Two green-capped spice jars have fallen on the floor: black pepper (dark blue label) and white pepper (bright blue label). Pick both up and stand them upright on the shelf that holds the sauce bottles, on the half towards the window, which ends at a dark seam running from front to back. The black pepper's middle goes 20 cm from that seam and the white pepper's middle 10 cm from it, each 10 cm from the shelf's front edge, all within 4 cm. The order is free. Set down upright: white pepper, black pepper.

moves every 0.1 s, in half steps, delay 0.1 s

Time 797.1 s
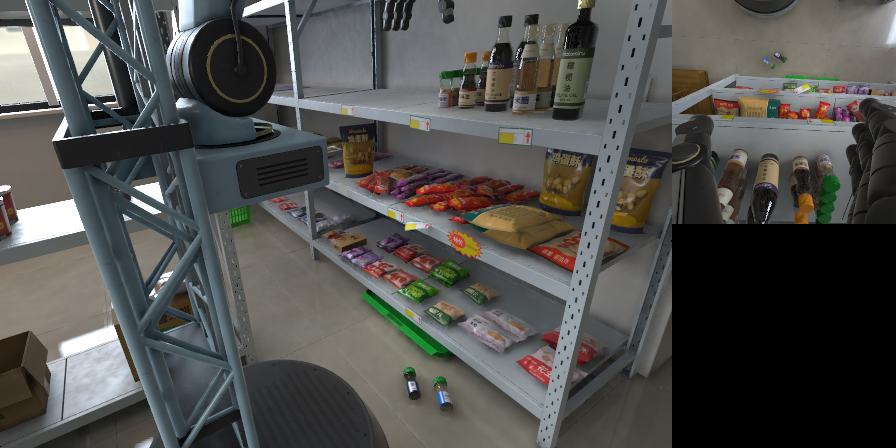C524 R552478513500600500446500584152t500408676i530590678m500590678r470590678e480377428

hold
R500502500
R500512500e500512500
R500524500e500526500
R500538500e500540500
R500546500e500544500
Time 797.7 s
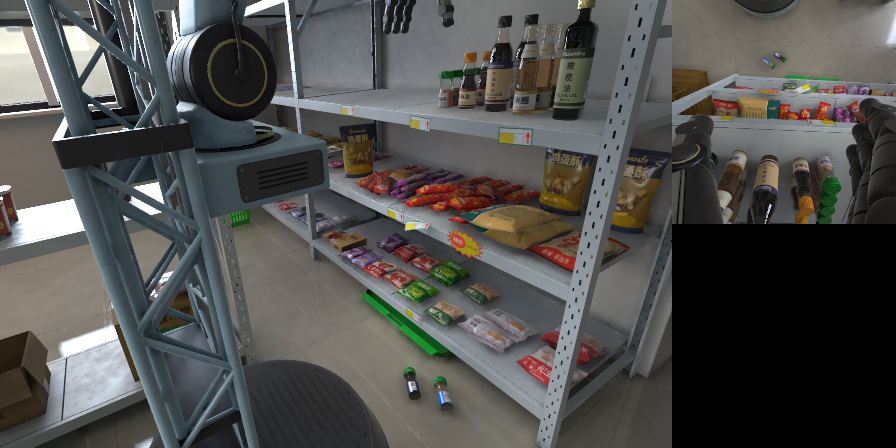C524 R552480513500600500446500584152t500408676i530590678m500590678r470590678e481380428

R500556500e501546502
R500552500e501544502
R500546500e500544500
R499542498e499544498
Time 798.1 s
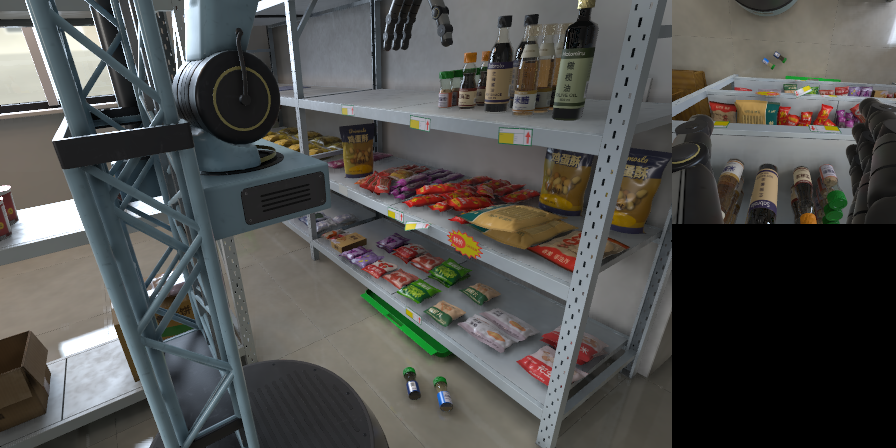C524 R552491514500600500446500584152t500408676i530590678m500590678r470590678e481389428

R500544497e499544498
R502544499e500544500
R500544500e500544500
R498544501e500544500
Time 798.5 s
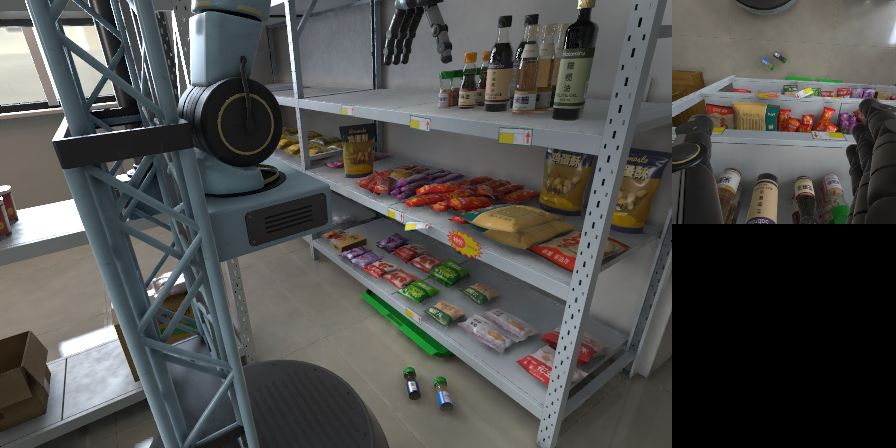C524 R552500513500600500446500584152t500408676i530590678m500590678r470590678e481398428

R500542500e500544500
R502542499e500544500
R500544500e500544500
R500544500e500544500
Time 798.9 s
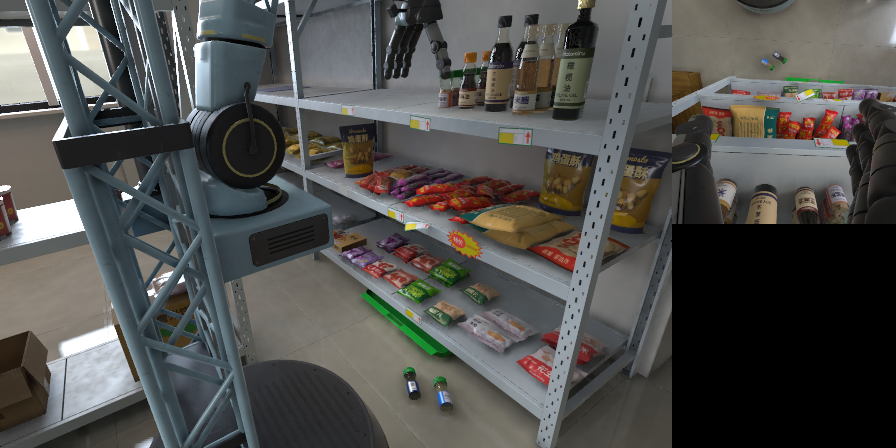C524 R552509513500600500446500584152t500408676i530590678m500590678r470590678e481407428

R500542500e500544500
R499538498e499544498
R499530498e498544497
R500518500e498530497
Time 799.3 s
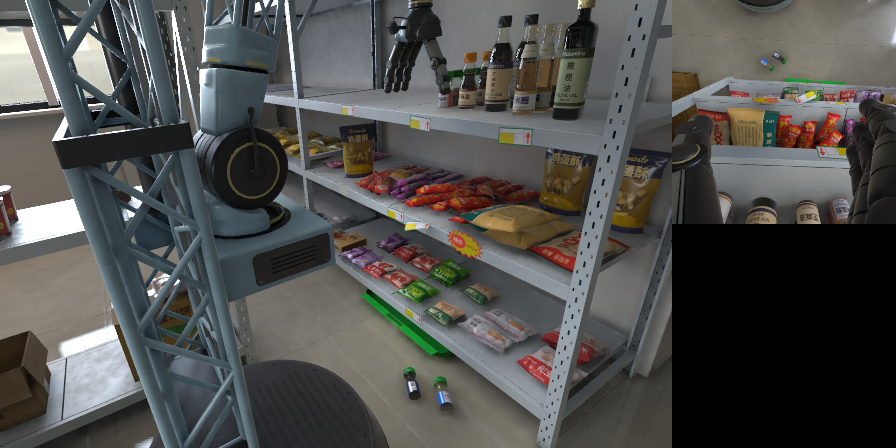C524 R552518513500600500446500584152t500408676i530590678m500590678r470590678e481418428

hold
hold
hold
hold
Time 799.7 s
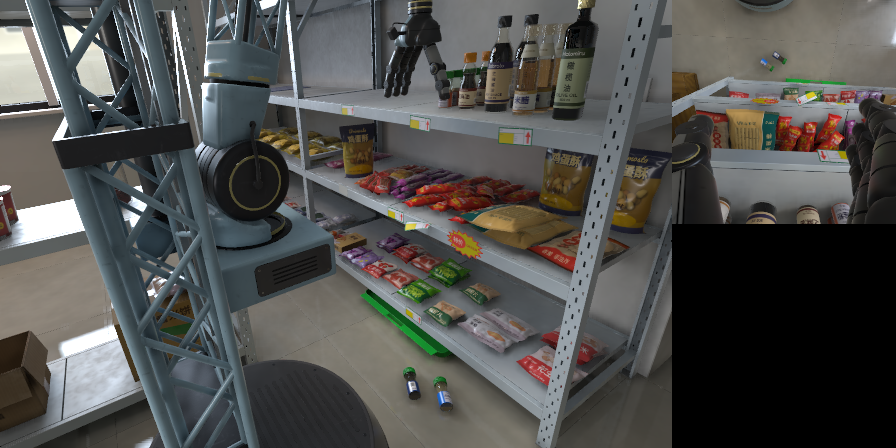C524 R552520513500600500446500584152t500408676i530590678m500590678r470590678e480420427

hold
R496526495t500502500i500498500m500498500r500498500
R494554492500502500500t500506500i500494500m500494500r500494500
R489586489500506500500t500509500i500491500m500491500r500491500
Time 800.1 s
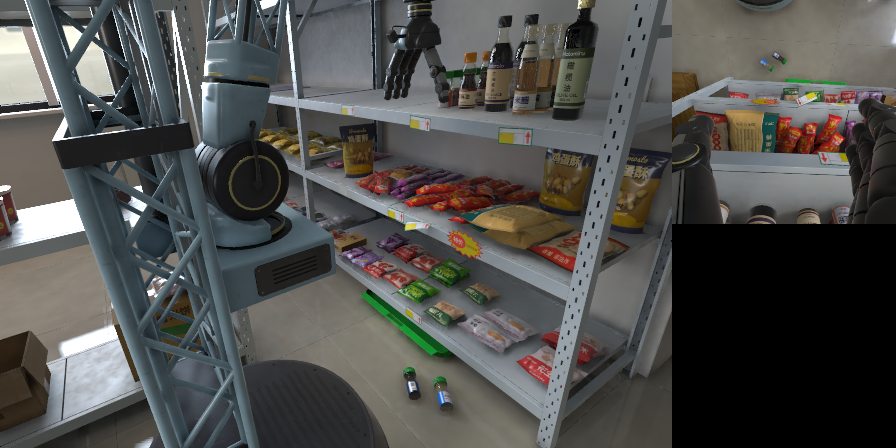C524 R551525513500600500447500585152t500410676i530587679m500587679r470587679e481420428

R487602487500510500500t500510500i500490500m500490500r500490500
R485612484500516500500t500510499i500490499m500490499r500490499
R485614484500522500500t500508499i500490499m500490499r500490499
R483612485500528500500t500507500i500490500m500490500r500490500
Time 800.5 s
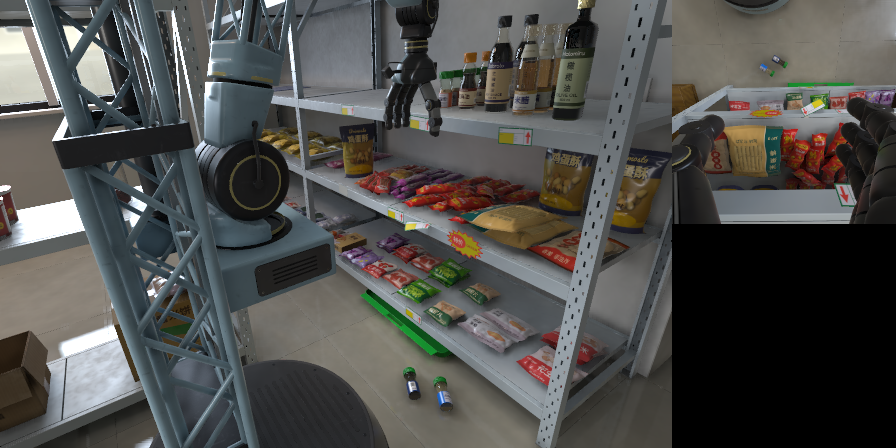C524 R549544510500600499454500589130t500421676i530575678m500575678r470575678e484421430

R486612485499532498500t500506500i500490500m500490500r500490500
R486610485499536498500t500507500i500489500m500489500r500489500
R485608484500538500500t500508499i500489500m500489500r500489500
R485608484500540500500t500508499i500489500m500489500r500489500
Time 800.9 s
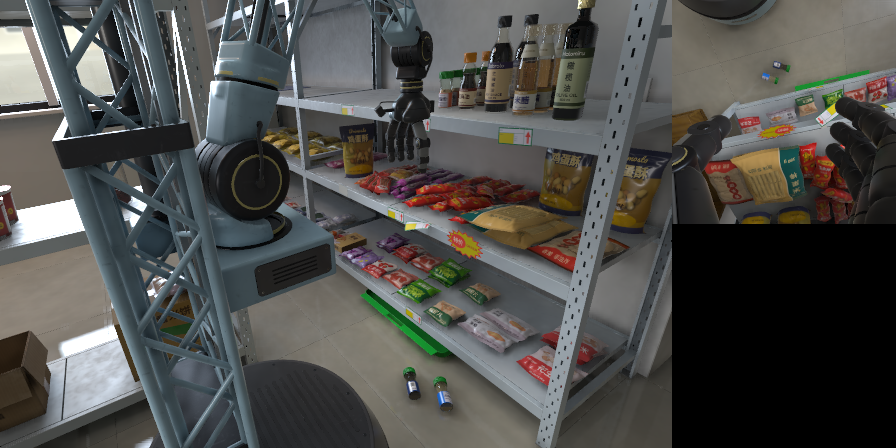C524 R546567507500600498477502597109t500429676i530562678m500562678r470562678e490424437

R486608485499540498500t500509500i500495500m500495500r500495500
R486608488499538498500t500509500i500495500m500495500r500495500
R487606487500538497500t500510500i500496500m500496500r500496500
R489608486500540497500t500506500i500499500m500499500r500499500
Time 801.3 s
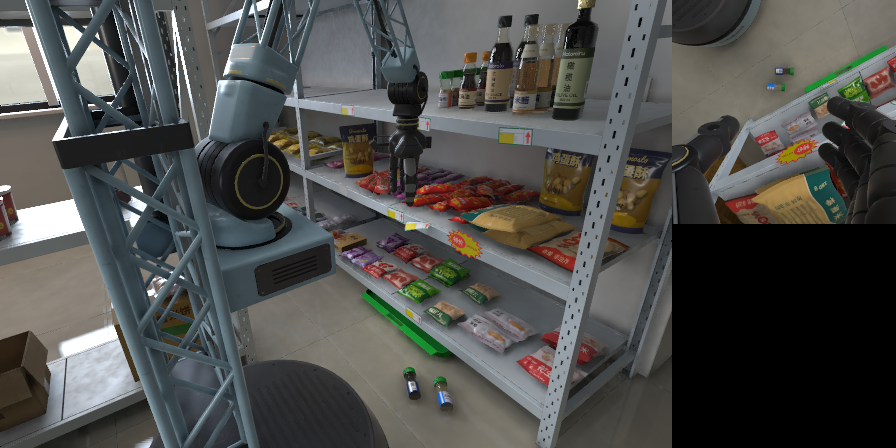C524 R543590505500600498505502600092t500439676i530554678m500554678r470554678e497430447

R489608489499540498500i500496500m500496500r500496500
R493608491499538498500t500499500i500498500m500498500r500498500
R493608491500538497500t500502500
R493608491500538497500t500501500i500499500m500499500r500499500
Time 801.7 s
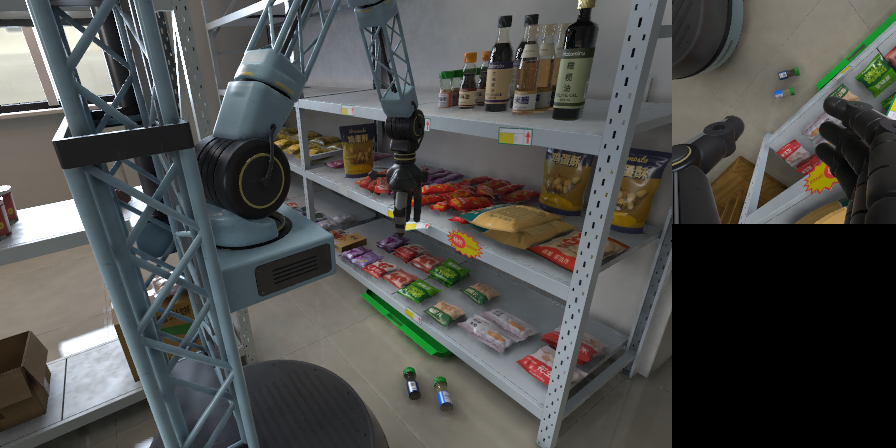C524 R542612502500600497533503594085t500443676i530551678m500551678r470551678e505440461

R495608491499540498500t500509500i500495500m500495500r500495500
R497608492499540498500t500501500i500500501m500500501r500500501
R499610493500538497500t500501500i500501500m500501500r500501500
R499610496500538497500t500501500
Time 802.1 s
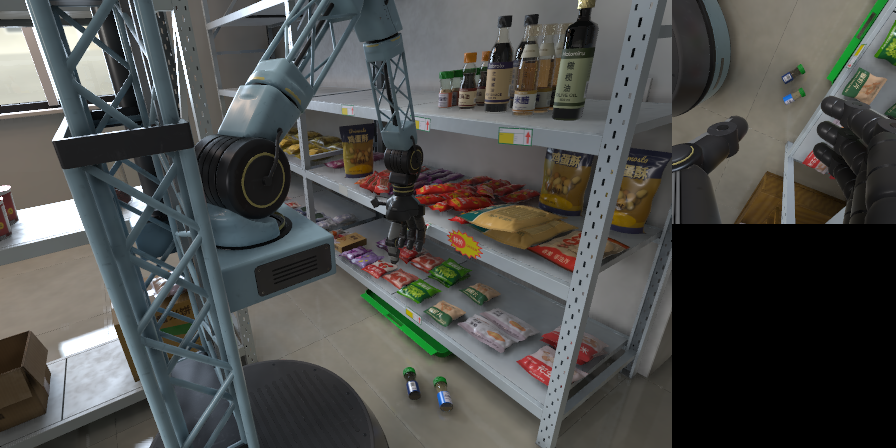C524 R541638501499600496561504579080t500446676i530550679m500550679r470550679e515459479

R499608496500538497500t500501500
R500608497500540497500
R503608498499540496500
R505610496499538496500
